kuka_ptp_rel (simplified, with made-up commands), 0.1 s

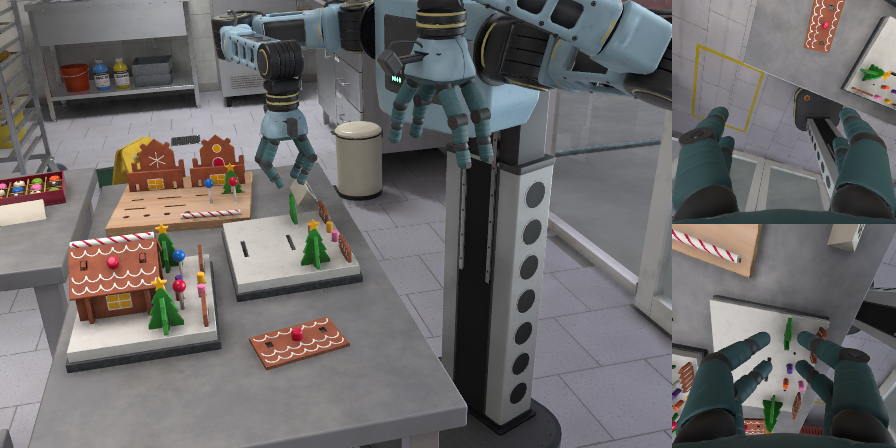R joints 86 48 -90 132 -95 90 93, 338 -120 122, 2 0 -100, -99 15 -2, 27, tips 18 -22 130, 19 22 131, -19 21 131, -19 -21 131. L joints 108 80 -78 120 -71 114 -45, 358 328 300, 0 0 -100, 0 -100 0, 112, tips 19 66 131, 19 -66 131, -19 -66 131, -19 66 131. Torso joints 673. Base. Camera 916 945 563, -49 -77 -41, -83 56 -4

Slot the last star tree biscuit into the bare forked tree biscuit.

R: PTP_REL {A1 0.19, A2 3.08, A3 0.42, A4 0.78, A5 0.58, A6 0.25, A7 -6.79}
R: GRIP(27.4)
